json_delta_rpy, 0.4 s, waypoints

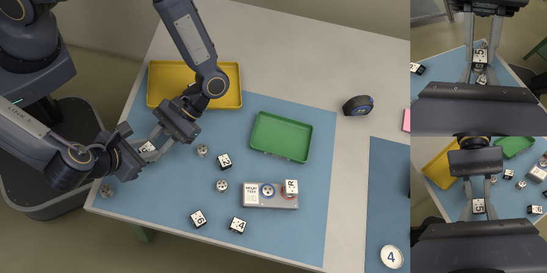R 476 309 112, -19 67 -71, 96 27 0, 29. L 472 322 79, 22 -81 -55, -97 -26 0, 32. Camera 808 243 865, -36 24 -90, 46 89 6

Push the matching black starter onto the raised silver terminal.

{"right": {"position": {"x": 0.2, "y": -0.4, "z": -15.0}, "grip": 0.00}, "left": {"position": {"x": 0.0, "y": 0.1, "z": 0.0}, "grip": 0.20}}
